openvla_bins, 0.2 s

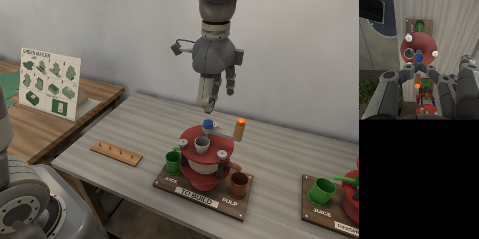R 80 -41 564, 2 79 62, 43 -57 70, 0, tips 0 -10 175, 30 108 171, 0 6 177, -30 95 176. Base. Camera 658, -3 -79 -61

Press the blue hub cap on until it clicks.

124 107 104 128 128 128 0 128 125 129 128 129 128 128 131 130 128 130 127 128 128 128
